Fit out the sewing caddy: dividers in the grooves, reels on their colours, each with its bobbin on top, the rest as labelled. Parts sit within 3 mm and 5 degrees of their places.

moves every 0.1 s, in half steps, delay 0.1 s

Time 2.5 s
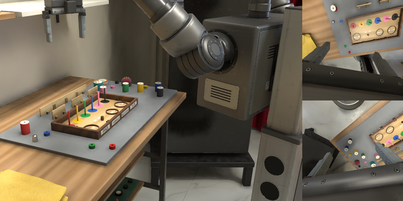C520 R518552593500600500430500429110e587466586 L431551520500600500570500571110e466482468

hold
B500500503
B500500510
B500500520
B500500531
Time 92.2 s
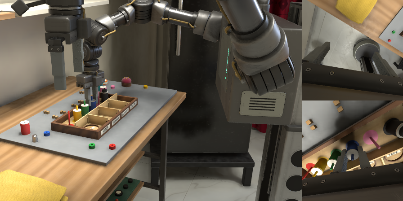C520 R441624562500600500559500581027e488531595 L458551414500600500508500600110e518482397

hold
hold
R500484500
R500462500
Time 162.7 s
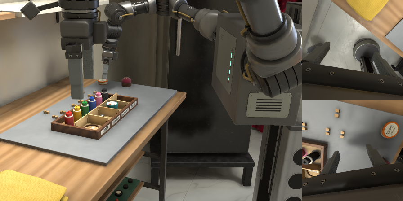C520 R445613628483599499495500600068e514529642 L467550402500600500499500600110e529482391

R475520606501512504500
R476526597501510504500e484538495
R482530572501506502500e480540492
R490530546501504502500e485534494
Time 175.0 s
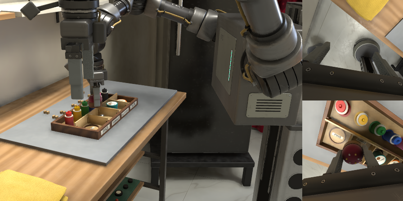C520 R449611530500600500464500593048e482521578 L467550401500600500499500600110e529482391

R492534456
R496524482
hold
hold
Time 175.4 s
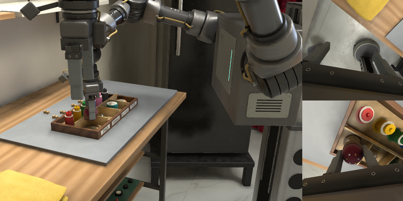C520 R447618519500600500464500593048e480527567 L467551401500600500499500600110e529483391

hold
hold
R500504500
R500512500
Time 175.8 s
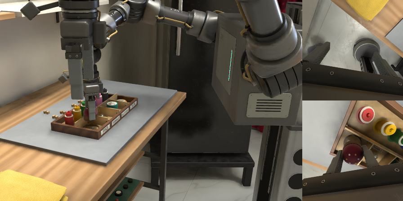C520 R447618519500600500464500593048e480527567 L467550401500600500499500600110e529482391

R500532500
R500548500
R500548500
R500534500
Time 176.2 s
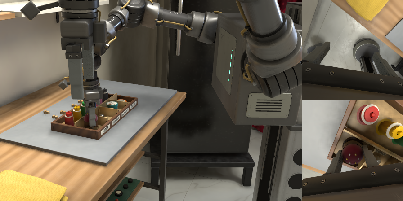C520 R447626519500600500464500593048e479533566 L467550401500600500499500600110e529483391

R501516502
hold
hold
hold
R500500500500500500510
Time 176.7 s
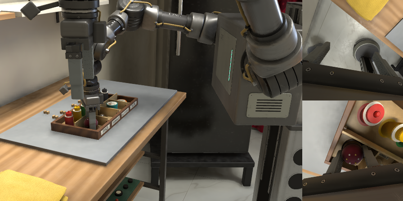C520 R447628519500600500464500593048e479534566 L467550401500600500499500600110e529482391

R500500500500500500507
hold
hold
R500498500
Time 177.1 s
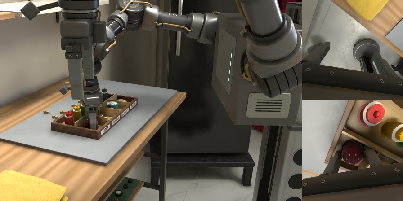C520 R447628519500600500464500593055e479534566 L467550401500600500499500600110e529483391

R500486500
R500470500
R500450500
R503440503
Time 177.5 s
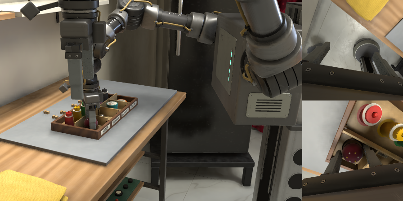C520 R447624519500600500464500593055e479530566 L467550401500600500499500600110e529483391

R506430511
R512428523500500500524
R517422539
R521418550e526434552
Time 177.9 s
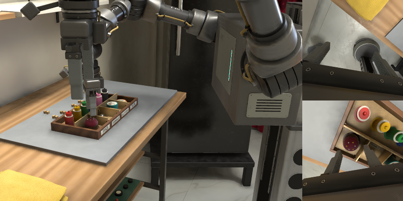C520 R449610522499600500464500593061e482520572 L467551401500600500499500600110e529483391

R523416556e536420551
R524422553e538426549
R522442541
R515464533
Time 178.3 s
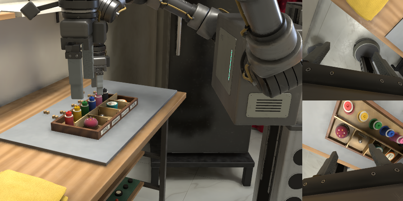C520 R453596531499600500464500593079e488509580 L467550402500600500499500600110e529482391

R508484518
hold
R500500500
hold
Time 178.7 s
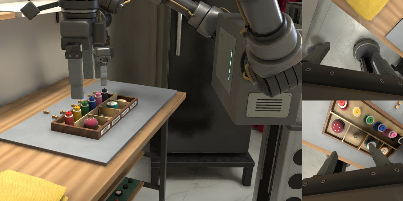C520 R455591536499600500464500593079e490505585 L467550402500600500499500600110e529482391

hold
hold
hold
hold
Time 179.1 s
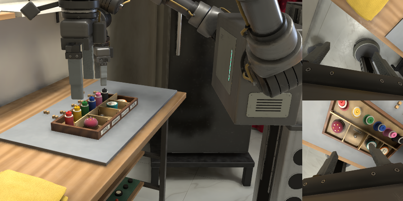C520 R455591536500600500464500593079e490505585 L467550402500600500499500600110e529482391

hold
hold
hold
hold
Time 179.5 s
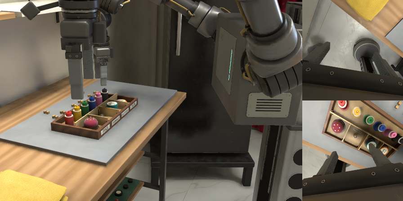C520 R455591536500600500464500593079e490505585 L467550401500600500499500600110e529482391

hold
hold
hold
hold
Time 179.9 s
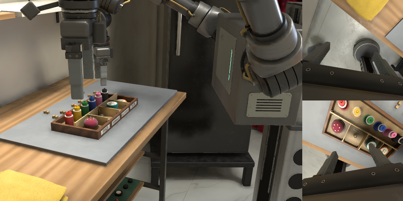C520 R455591536500600500464500593079e490505585 L467550401500600500499500600110e529482391

done
